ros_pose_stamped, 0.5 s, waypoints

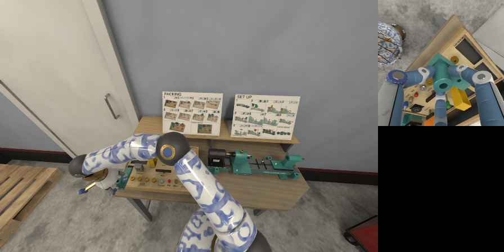R 275 524 182, 20 -2 -98, 96 21 19, 22, tips 0 -19 145, 16 10 145, -17 9 147. Base. Head 4 42. Camera 23 157 812, 74 5 -67, 7 -100 0
pose: {position: {x: 0.2755, y: 0.5244, z: 0.1816}, orientation: {x: 0.626, y: 0.773, z: 0.057, w: 0.085}}
gripper: {position: 0.0224}
thumb: {thumb_x: 0.0000, thumb_y: -0.0192, thumb_z: 0.1453}
index: {index_x: 0.0164, index_y: 0.0103, index_z: 0.1453}
middle: {middle_x: -0.0169, middle_y: 0.0088, middle_z: 0.1467}
base: {forward: 0.0000, left: 0.0000, turn_left: 0.000}
head: {pan: 0.068, tilt: 0.733}

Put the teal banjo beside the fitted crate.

pose: {position: {x: 0.3370, y: 0.5778, z: 0.1125}, orientation: {x: 0.620, y: 0.778, z: 0.061, w: 0.081}}
gripper: {position: 0.0204}
thumb: {thumb_x: 0.0000, thumb_y: 0.0088, thumb_z: 0.1293}
index: {index_x: -0.0198, index_y: -0.0097, index_z: 0.1153}
middle: {middle_x: 0.0221, middle_y: -0.0102, middle_z: 0.1147}
